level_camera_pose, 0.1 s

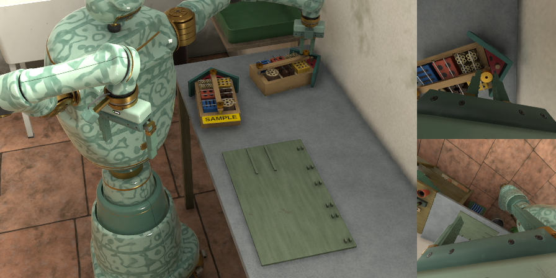R -189 806 886, 0 100 1, -87 -1 49, 110. L 354 1152 1782, 0 100 1, 99 0 -14, 25. Base. Camera 1262, -1 67 74, 100 2 0
R453702471500600501413499549110 L588788695500600501599500486025 B500500500

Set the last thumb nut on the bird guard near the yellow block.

L589788695500600500599500486017
